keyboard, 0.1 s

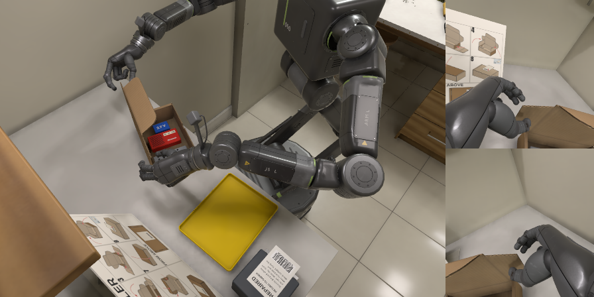R -320 666 726, 5 57 -82, -100 0 -6, 35, tips 15 21 125, 24 71 125, 6 72 125, -10 40 66, -22 39 60. L -182 665 439, -61 57 55, 67 0 74, 34, tips 15 -22 124, 24 -71 125, 6 -72 125, -10 -40 66, -21 -39 60. Base. Camera 1664, 1 81 58, 100 -1 0

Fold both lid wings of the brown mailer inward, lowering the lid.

R> d2 f2 s3 x7 thumb 0 2 0 index 0 -2 0 middle 0 -1 0 L> a1 f2 w3 x7 thumb 0 -1 0 index 0 2 0 middle 0 1 0
